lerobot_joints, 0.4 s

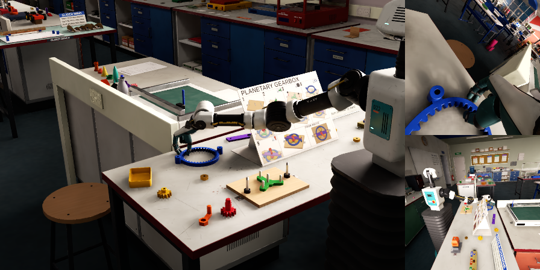R joints 33 50 42 26 -54 24, 427 -753 15, 0 0 -100, 58 -81 0, 26, tips 15 25 125, 24 66 126, 6 66 125, -10 40 66, -21 39 60. Torso joints 418. Base. Camera 1120 1045 885, -37 -85 -38, -91 41 -3
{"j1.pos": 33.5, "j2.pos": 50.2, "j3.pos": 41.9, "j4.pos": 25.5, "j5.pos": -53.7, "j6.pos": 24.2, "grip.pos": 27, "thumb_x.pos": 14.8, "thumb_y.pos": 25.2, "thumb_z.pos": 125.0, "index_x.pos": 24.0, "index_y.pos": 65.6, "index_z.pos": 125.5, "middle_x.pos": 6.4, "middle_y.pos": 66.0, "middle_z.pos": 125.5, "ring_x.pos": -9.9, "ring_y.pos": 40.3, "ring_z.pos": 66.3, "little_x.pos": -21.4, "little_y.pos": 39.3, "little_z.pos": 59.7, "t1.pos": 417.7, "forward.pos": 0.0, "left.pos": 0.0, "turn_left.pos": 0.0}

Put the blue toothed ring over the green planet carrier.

{"j1.pos": 33.6, "j2.pos": 49.9, "j3.pos": 41.1, "j4.pos": 25.3, "j5.pos": -53.0, "j6.pos": 24.1, "grip.pos": 10, "thumb_x.pos": 14.8, "thumb_y.pos": 34.5, "thumb_z.pos": 124.1, "index_x.pos": 24.0, "index_y.pos": 57.3, "index_z.pos": 125.5, "middle_x.pos": 6.4, "middle_y.pos": 58.6, "middle_z.pos": 125.5, "ring_x.pos": -9.9, "ring_y.pos": 40.3, "ring_z.pos": 65.7, "little_x.pos": -21.3, "little_y.pos": 39.3, "little_z.pos": 59.7, "t1.pos": 417.5, "forward.pos": 0.0, "left.pos": 0.1, "turn_left.pos": 0.0}
